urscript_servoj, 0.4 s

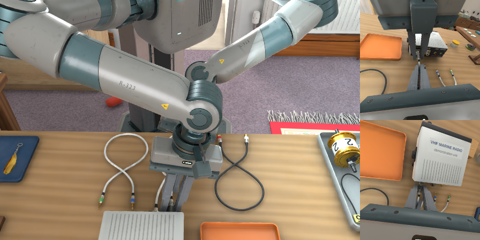R joints -53 128 44 105 98 -81 82, 565 -444 56, -4 -24 -97, -63 -75 21, 17. L joints 99 -17 -109 92 36 -45 111, 523 -410 49, 44 -70 -57, -64 -68 34, 4. Torso joints 470. Camera 880 -677 677, -56 46 -69, 63 78 0
servoj([-0.9259, 2.2283, 0.7601, 1.8347, 1.7184, -1.4131, 1.4361]) # right
rq_move(220) # right
servoj([1.7305, -0.3009, -1.8978, 1.6141, 0.6311, -0.7782, 1.9357]) # left
rq_move(247) # left
set_torso([0.470])

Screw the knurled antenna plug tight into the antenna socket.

servoj([-0.8449, 1.8015, 0.8036, 1.9781, 1.6852, -1.0485, 1.2940]) # right
rq_move(230) # right
servoj([1.7311, -0.2988, -1.8977, 1.6141, 0.6336, -0.7761, 1.9347]) # left
rq_move(255) # left
